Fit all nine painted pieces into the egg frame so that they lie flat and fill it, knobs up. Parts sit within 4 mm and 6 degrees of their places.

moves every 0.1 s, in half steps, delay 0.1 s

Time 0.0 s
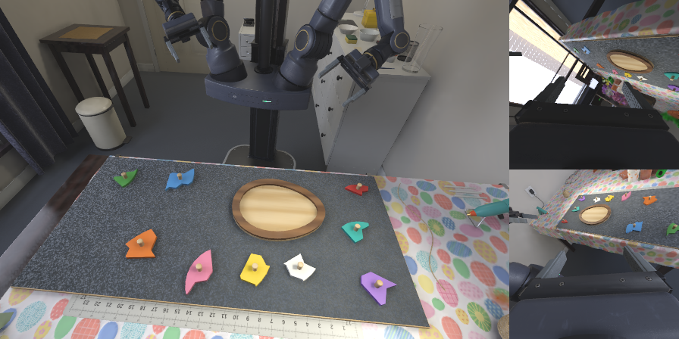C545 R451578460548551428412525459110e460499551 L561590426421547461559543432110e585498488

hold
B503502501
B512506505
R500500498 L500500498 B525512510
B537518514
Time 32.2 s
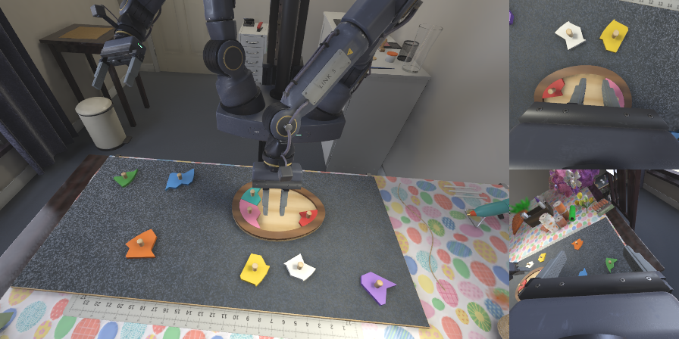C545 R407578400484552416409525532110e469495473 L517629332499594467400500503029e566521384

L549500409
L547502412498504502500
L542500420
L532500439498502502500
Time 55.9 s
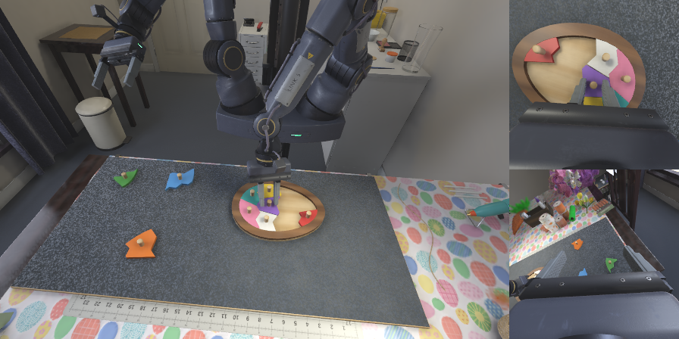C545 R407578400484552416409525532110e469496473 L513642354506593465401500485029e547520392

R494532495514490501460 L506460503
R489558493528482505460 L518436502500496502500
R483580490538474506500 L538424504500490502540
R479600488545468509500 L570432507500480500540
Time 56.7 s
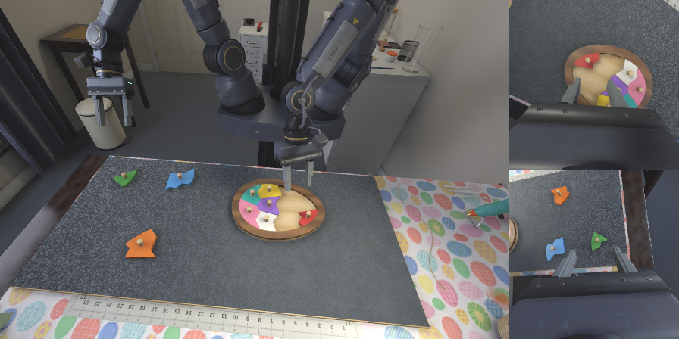C545 R399613395505586449400506500069e440502449 L538624356513594467408499462063e569506401

R481596488533462513500 L615492512500466498540
R485572490523470510500 L615492512500466500532
R493546493515480508500 L615490512500466500500
R498520498508490505500 L615490512500468500500
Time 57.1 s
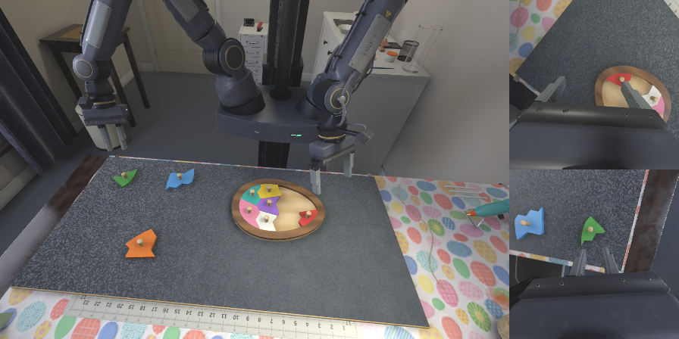C545 R395629393508594467402501478030e429510436 L561623358520594471419500441110e580503406

R500506500 L617490512500466498500
L613492514500468498500
L611492511500468500500
L611492511500468500500
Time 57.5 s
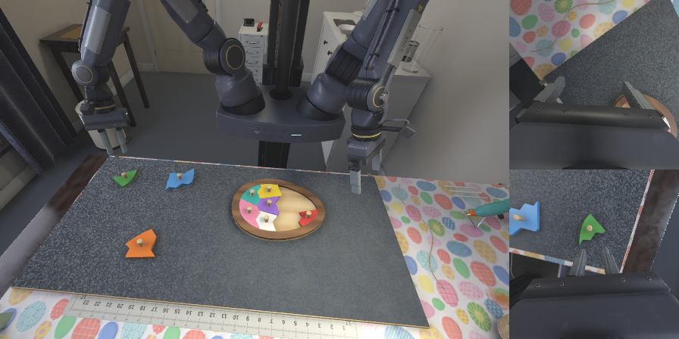C545 R395630392508595469403500477030e429510435 L584621360527594477435500424110e590501412

L603492511500470500500
L580492508500476498500
L554494505500484498500
L528496503
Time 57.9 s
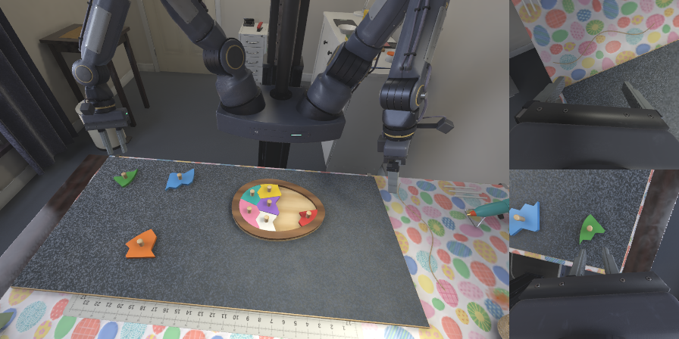C545 R395630392508595469403500477030e429510435 L601620361531594482449500414110e595501416

L512498503
L502500502498500500500
L500500502
hold
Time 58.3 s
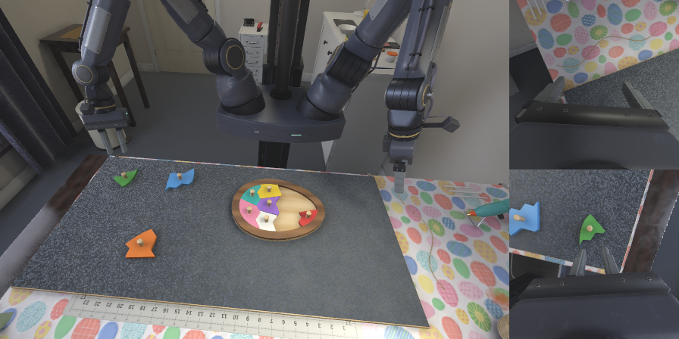C545 R395630392508595469403500477030e429510435 L603620362531593482450500413110e596501416

R502500498
R507508491
R512518477
R518532464
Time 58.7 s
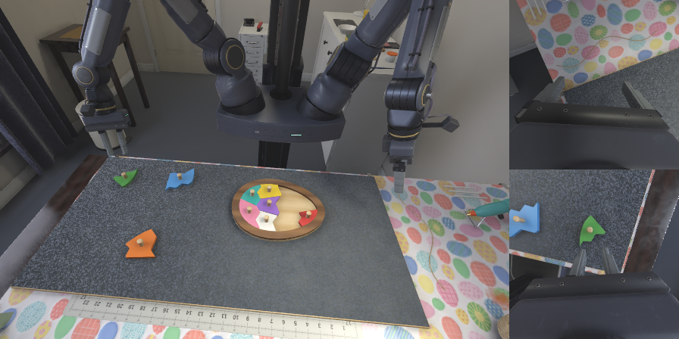C545 R396632390507595469403500477030e428511433 L602620362531593482450500413110e596501416

R520538458
R518540462
R515538467
R511532475
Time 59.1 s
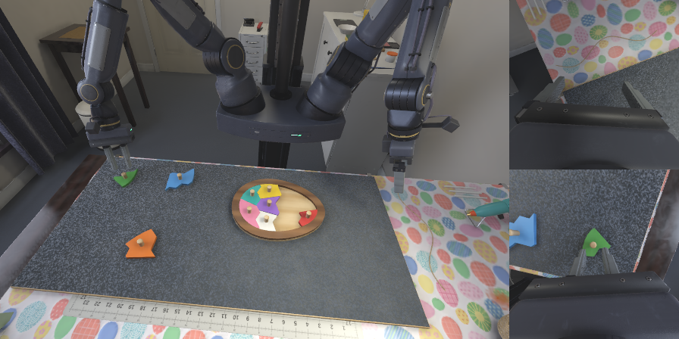C545 R400640382508595469403500477030e425516426 L602620362531593482450500413110e596501416

R508526483
R503514492
hold
hold
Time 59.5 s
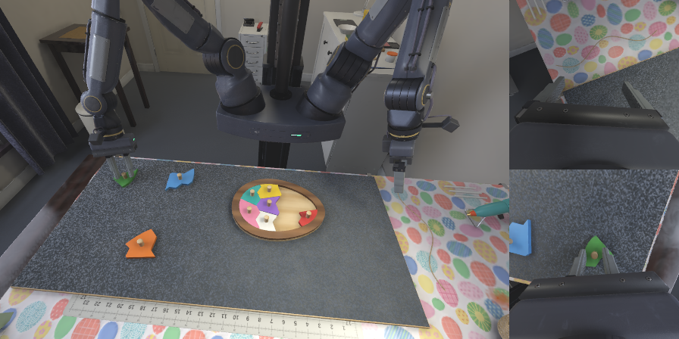C545 R401644379507595469403500477030e423519423 L602620362531593482450500413110e596500416

R502498502500500500470
R502498502
hold
hold
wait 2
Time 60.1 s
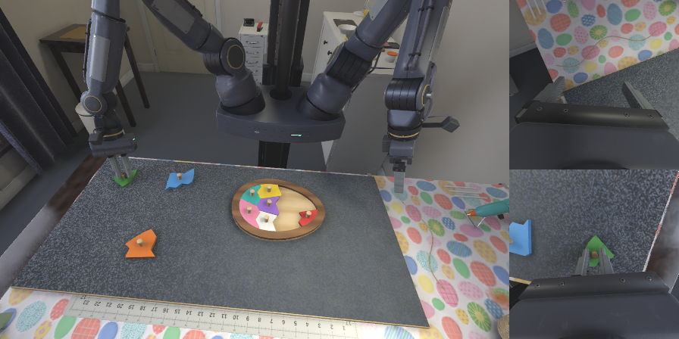C545 R401644379508595469403500477013e423519423 L602620362531593482450500413110e596501416

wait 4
R502480502
R506462501e518476516
R522436498500496500500
R545428494500492500500
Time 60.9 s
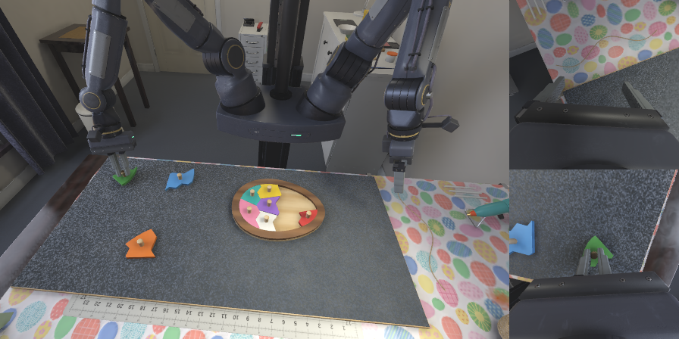C545 R401639379508595469403500477013e427515426 L602620362531593482450500413110e596501416

R582440488500484500500
R612468483500478500500
R627488481500476500500
R631496479500476500500
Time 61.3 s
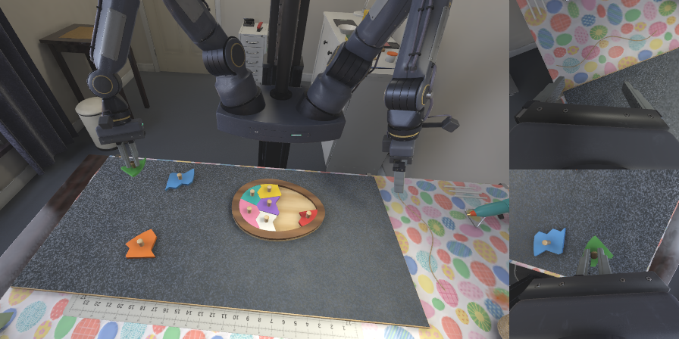C545 R419629376511595470406500465013e437507429 L602620362531593482450500413110e596501416

R633498479500476500500
R633500481500476498500
R633500481500476498500
R631500481500476500500
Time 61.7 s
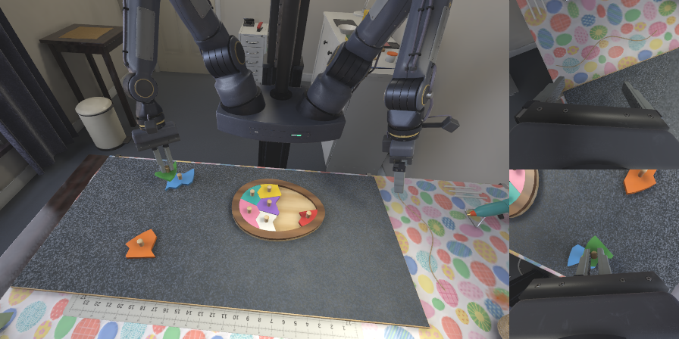C545 R446629372516595473413500450013e445505425 L602620362531593482450500413110e596501416

R629498481500476500500
R629498481498476498500
R633498481498474498500
R627498481500476500500
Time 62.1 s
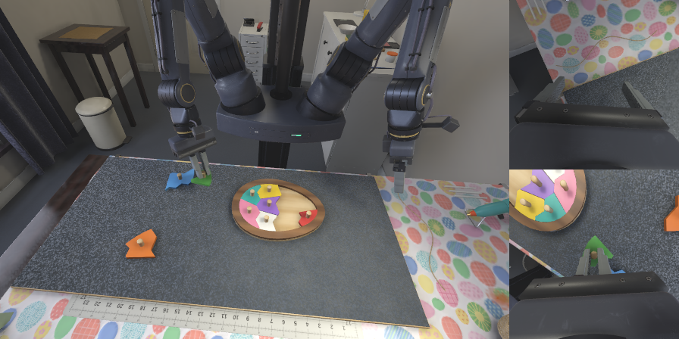C545 R473629368521595475423500436013e456504417 L603620362531593482450500413110e596501416

R629498479500476500500
R629500481500476500500
R629500481500476498500e570512469
R631498481498476498500e571516471
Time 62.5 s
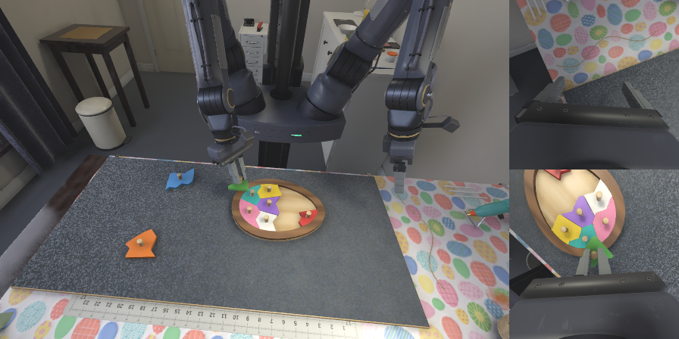C545 R499629363524595480436500423013e473505410 L603620362531593482450500413110e596501416

R629498479498476498500e575518475
R624502482500476500500e577520478
R618508482500478500500
R602512484500484498500
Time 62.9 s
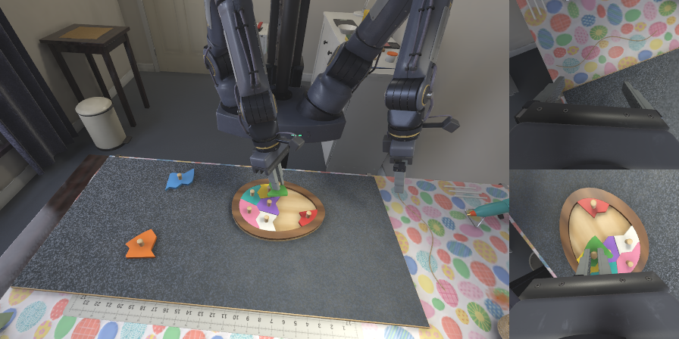C545 R526630359527595484450500414013e489510405 L603620362531593482450500413110e596501416

R573516489498490498500
R547516495
R522510498
R504502500500500500500
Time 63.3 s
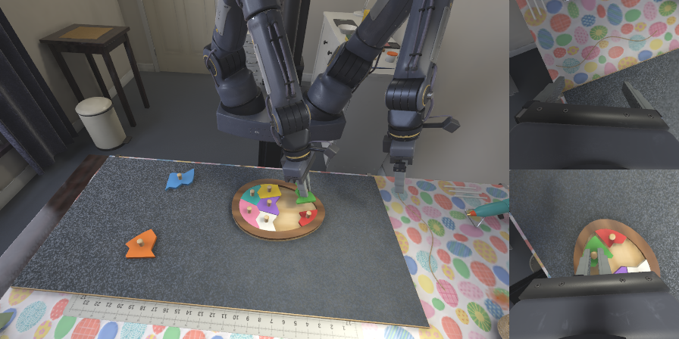C545 R540633357529595486455500411013e497514402 L603620362531593482450500413110e596501416

R498498500
hold
R498502502
R498512502
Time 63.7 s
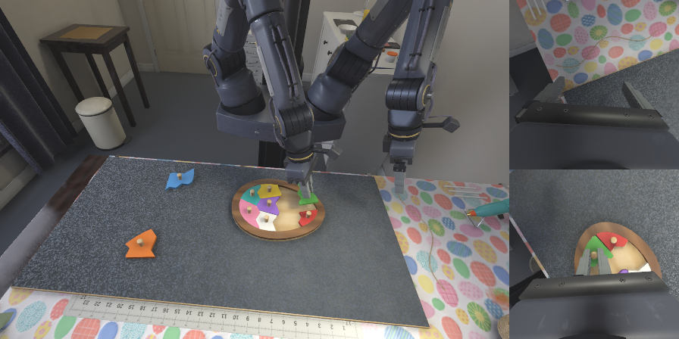C545 R540633356529595486455500411013e497514402 L603620362531593482450500413110e596501416

R498522500
R498526500
R498524500
R498520502
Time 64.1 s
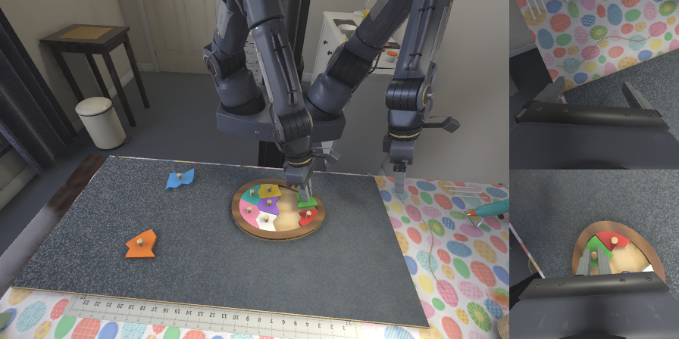C545 R540638356529595486455500411013e498517399 L603620362531593482450500413110e596501416

R500514502
R502510500
R504506498
R504504498500502500500
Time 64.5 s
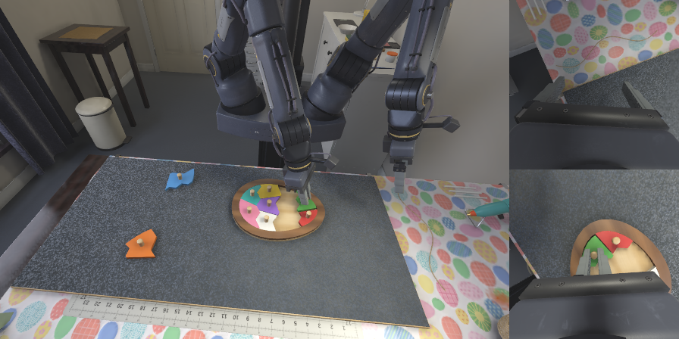C545 R540641356529595486455500411013e499519397 L603620362531593482450500413110e596501416

R502502500
hold
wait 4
R496498502
hold
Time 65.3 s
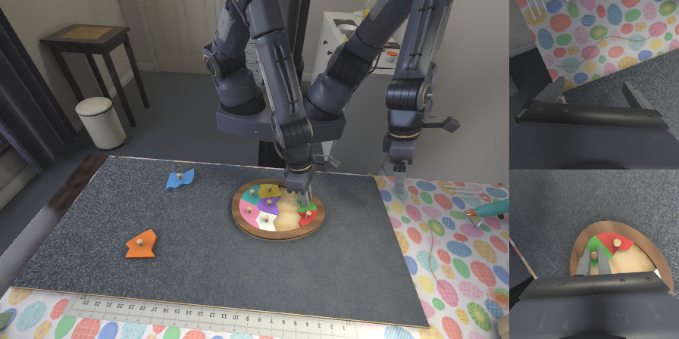C545 R541642356528595486455500411013e499519397 L603620362531593482450500413110e596501416

hold
R500500502
hold
R500498502500500500517
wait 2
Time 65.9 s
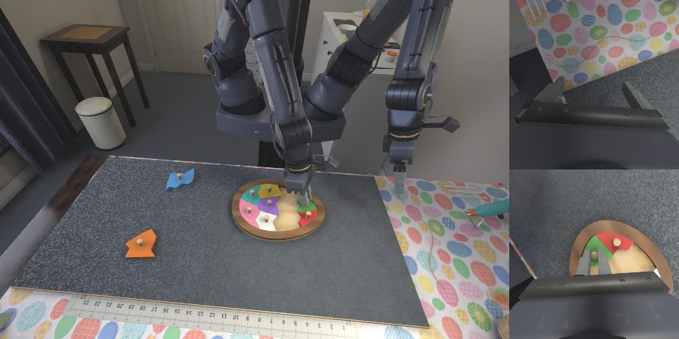C545 R541642356528595486455500411013e499519397 L603620362531593482450500413110e596501416

hold
hold
hold
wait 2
R498484502
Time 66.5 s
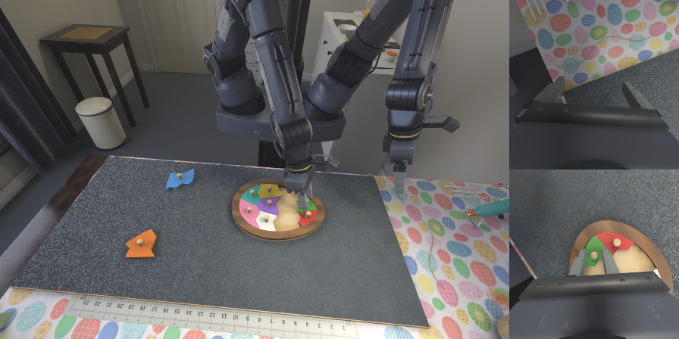C545 R541642356528595486455500411030e499519397 L603620362531593482450500413110e596501416

R492466503498498500500
R475444508494492503500
R452434513487484507500
R420448520480472514500
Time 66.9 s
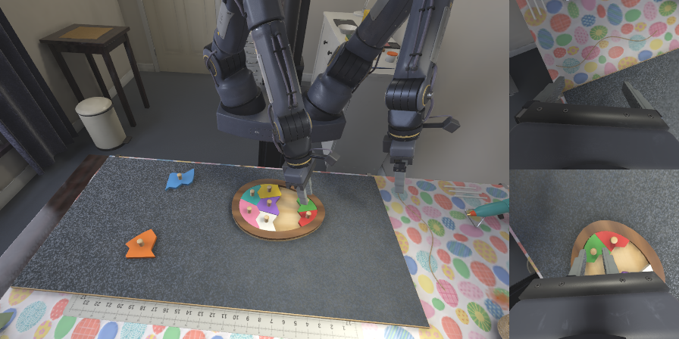C545 R538634356528595484458497409030e495512404 L603620362531593482450500413110e596501416

R391472527476462520500
R378492532477456526500
R372498533479454530500
R374502531483456532500
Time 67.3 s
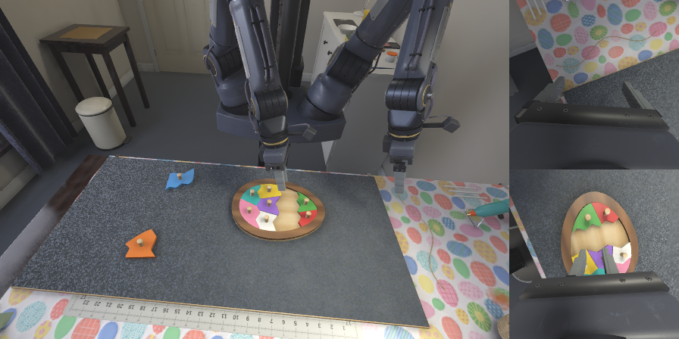C545 R516628362519595475485478404030e485505412 L603620362531593482450500413110e596501416

R372502533484456535500
R372502533488454535500
R372502533492454537500
R372502531498456536500
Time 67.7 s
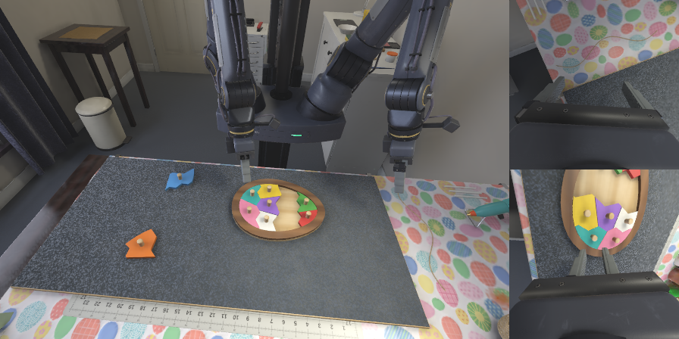C545 R490629368506595470523469408030e479501417 L603620362531593482450500413110e596501416

R370502533502454536500
R372500531507456535500
R372502533510456535500
R382502530513458531500
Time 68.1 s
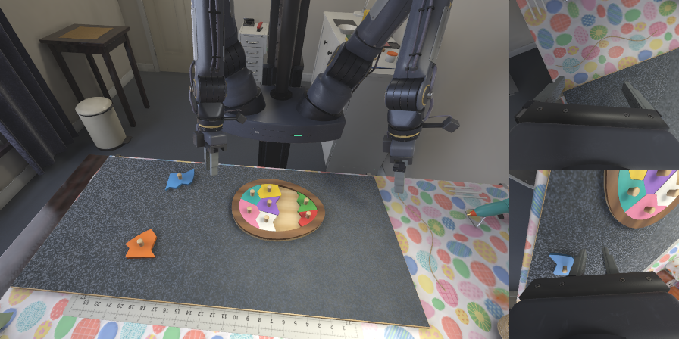C545 R464629375492595471557481420030e472500420 L603620362531593482450500413110e596501416

R397500526513464527500
R422500518510474519500e468502501
R448500513507482513500e474502501
R473500507503492506500
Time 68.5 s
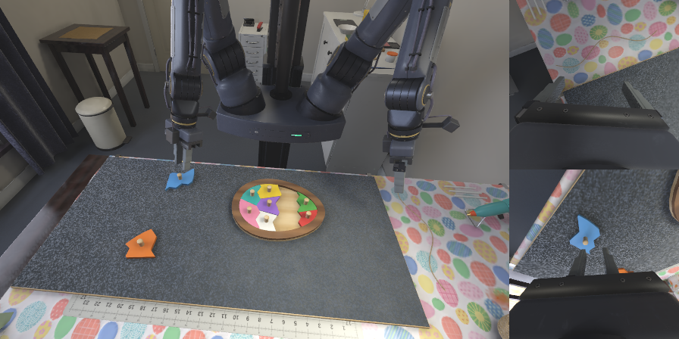C545 R445630379483596476576497435030e465501420 L603620362531593482450500413110e596501416

hold
hold
hold
R500498502
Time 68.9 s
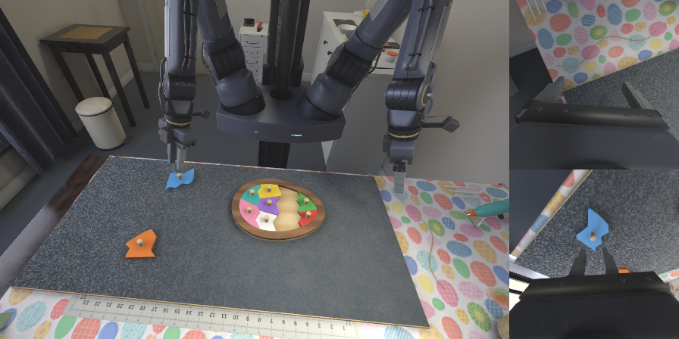C545 R443630380482595477578500437030e464501420 L603620362531593482450500413110e596501416

R500500502
R500516502
R500534502
R500546502
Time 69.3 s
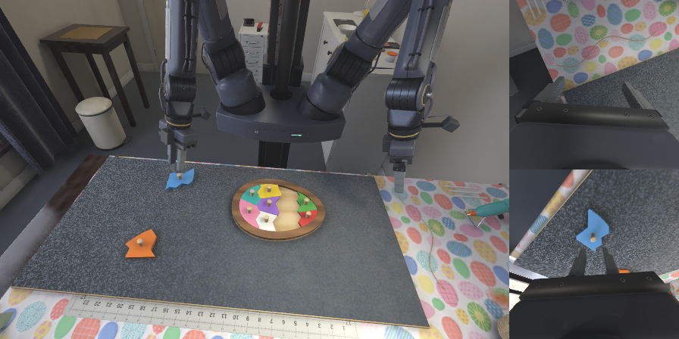C545 R443633380481595477578500437030e467503415 L603620362531593482450500413110e596501416

R500550502500500500500
R500546502
R498536502
R500520502
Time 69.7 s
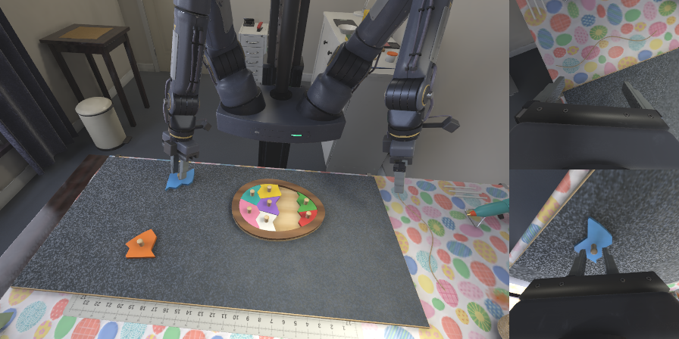C545 R443643380481596477577500437030e474511402 L603620362531593482450500413110e596501416

hold
hold
R500498502500500500471
hold
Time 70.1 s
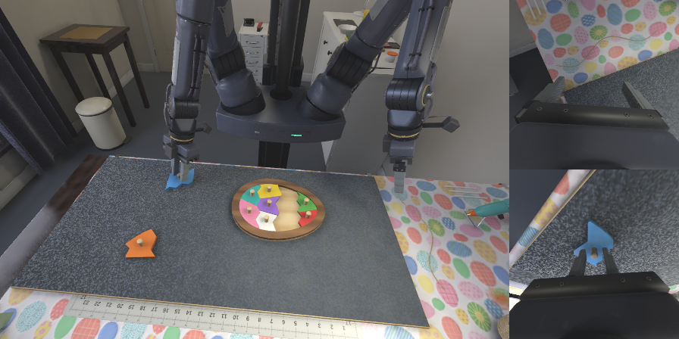C545 R443644380481596477577500437030e475512400 L603620362531593482450500413110e596501416

hold
hold
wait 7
R502498500
hold
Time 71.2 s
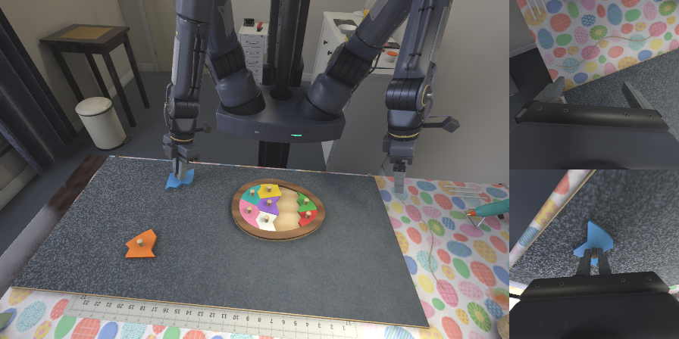C545 R443644380481596477577500437013e475512400 L603620362531593482450500413110e596501416

hold
R500500502
R500498502
R500482502
R504464500500498500500
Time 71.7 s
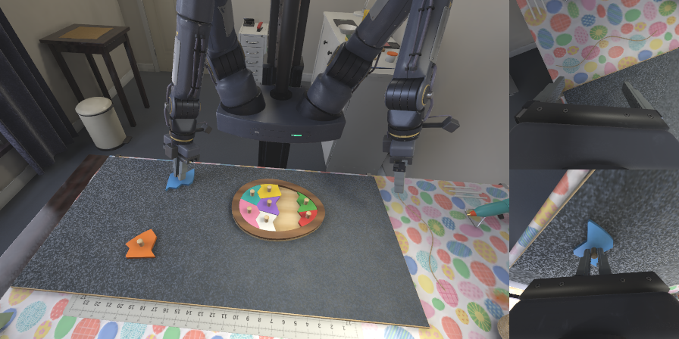C545 R443643380481596477577500437013e474511402 L603620362531593482450500413110e596501416

R520440498500490500500
R543428492500482500500
R580440484500470500500
R609468475500458500500
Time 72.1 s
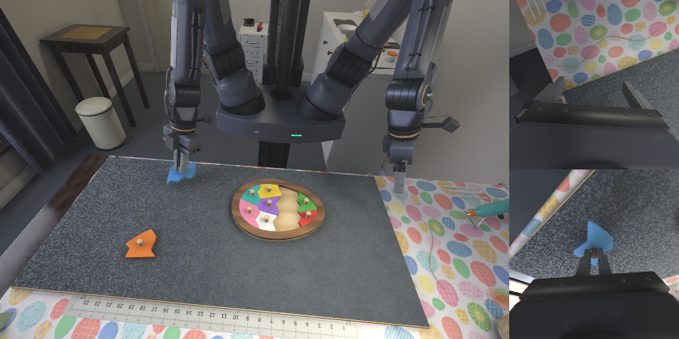C545 R449631378484596475583500444013e469501419 L603620362531593482450500413110e596501416

R626488471500452500500
R630496469500450500500
R628500471500450500500
R627502473500448498500
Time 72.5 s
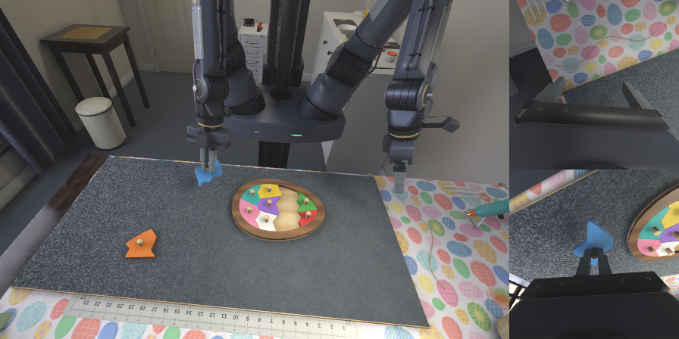C545 R475629372492596472597501475013e478501419 L603620362531593482450500413110e596501416

R629502473498448498500e517514474
R630500471498450498500e513516469
R628500471500450498500e514520463
R625502473500450498500e514526457
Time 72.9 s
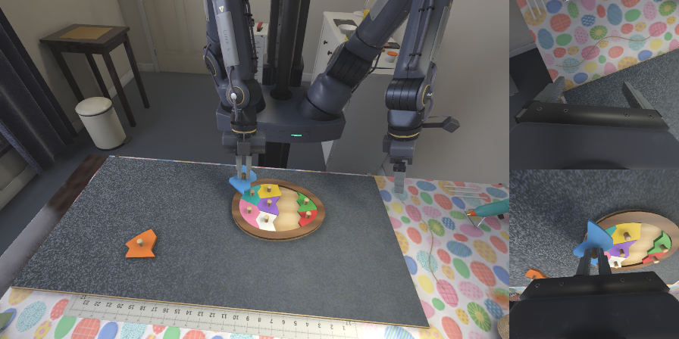C545 R501629366503595470599501511013e482504413 L603620362531593482450500413110e596501416

R615508475500458500500
R601514478500466500500
R572516485500478498500
R547518491
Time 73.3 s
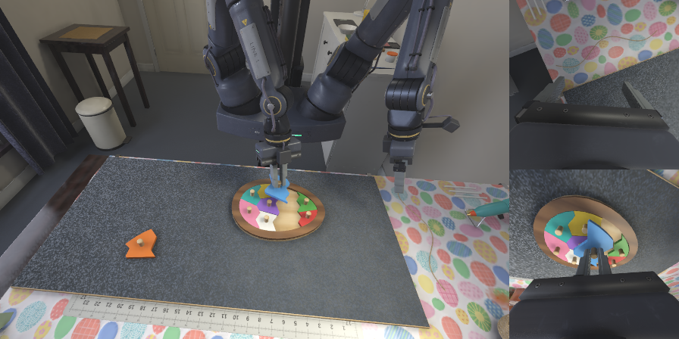C545 R524631361511596473592501538013e487510405 L603620362531593482450500413110e596501416

R522510496498496498500
hold
hold
hold
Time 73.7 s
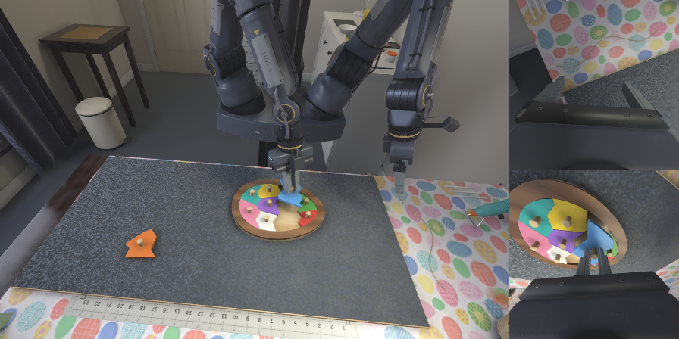C545 R529633360512595473591500541013e490511403 L603620362531593482450500413110e596500416

hold
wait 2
R496498502
hold
hold
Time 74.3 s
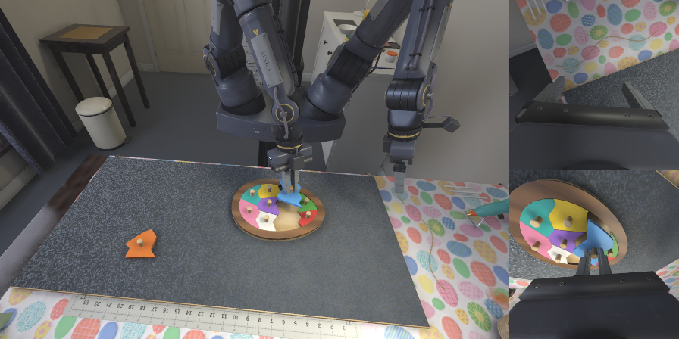C545 R528633360512595473591500541013e489511403 L603620362531593482450500413110e596501416

R500500502
hold
R500504502
R500514500500502500500
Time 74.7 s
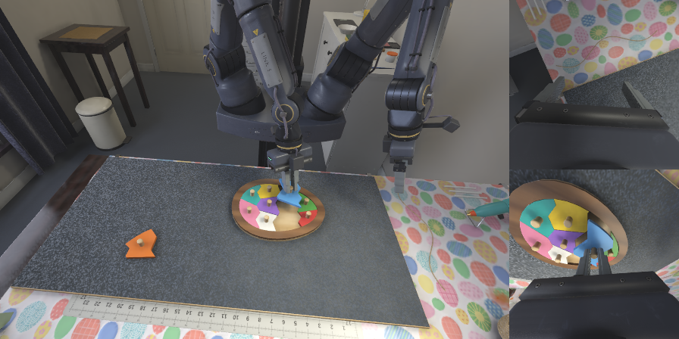C545 R528634360512595473591500541013e490511403 L603620362531593482450500413110e596501416

R500520500
R500522500500502502500
R500520500
R500516500500500500500
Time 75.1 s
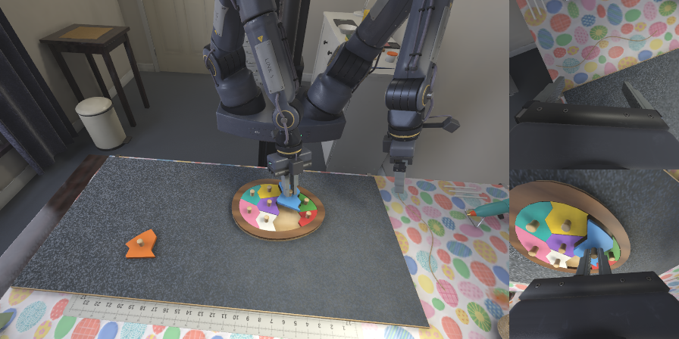C545 R528638359511596473592501540013e494514402 L603620362531593482450500413110e596501416

R498512502
R498508504
R500508504
R501506506
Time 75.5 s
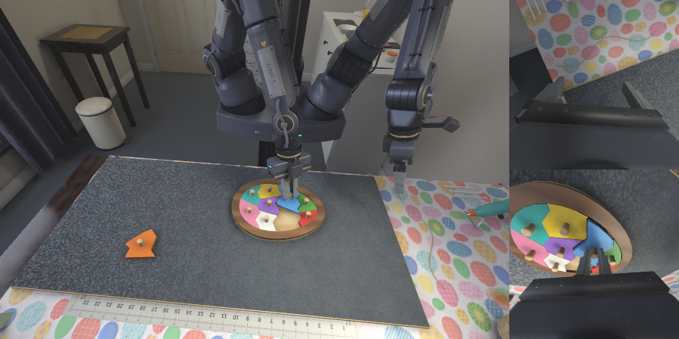C545 R528641359511596473592500540013e496515401 L603620362531593482450500413110e596501416

R501506506
R499504506
hold
hold
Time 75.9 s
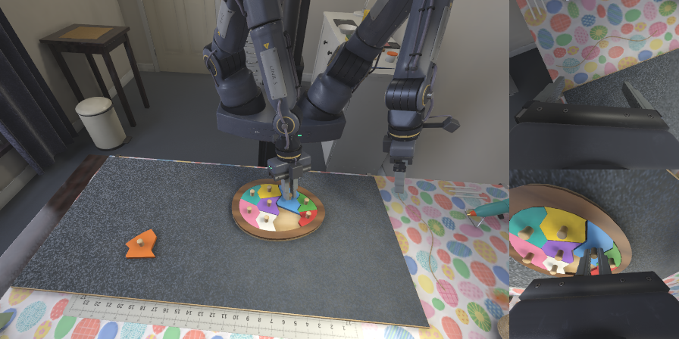C545 R529642360511596473592500540013e498515401 L603620362531593482450500413110e596500416

R500500504500500500517
hold
hold
hold
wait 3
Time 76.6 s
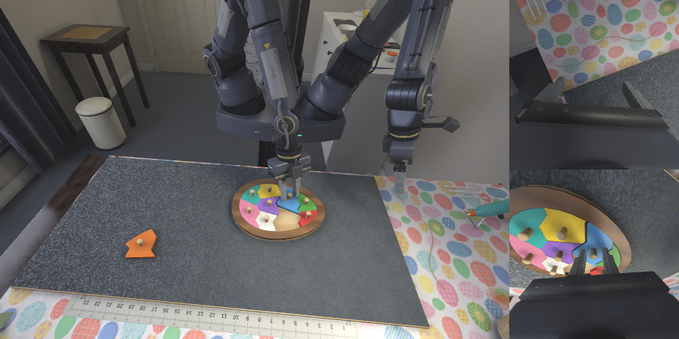C545 R529642360511596473592500540030e498515401 L603620362531593482450500413110e596501416

hold
R498480500
R492462497500504500500
R471440491500512500500
R446434482500524500500
